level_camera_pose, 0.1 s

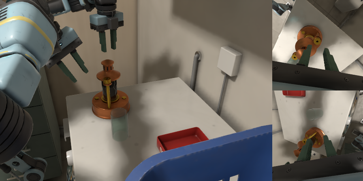R -168 298 580, 38 91 18, -71 41 -57, 32. L -103 302 797, -1 100 0, 75 1 66, 32. Base. Camera 537, 0 52 85, 100 1 0
R458575395538591518429541443032 L474575449499600500575501566032 B500500500

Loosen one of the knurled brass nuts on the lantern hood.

R458575395538591519429541443032 L474578449499600500575501566032
